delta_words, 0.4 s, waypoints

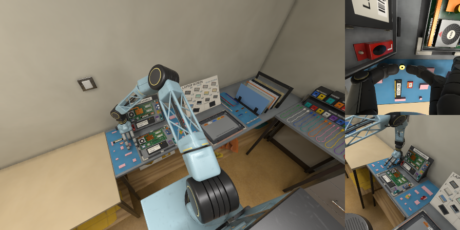R -364 924 629, 4 100 -7, 47 -8 -88, 15, tips 0 -20 158, 30 124 157, 0 18 160, -30 124 157. Base. Camera 935, 0 72 69, 100 0 0

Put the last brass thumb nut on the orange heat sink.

R right 0 close 11t500505500i500500500m500495500r500500500 B500500500
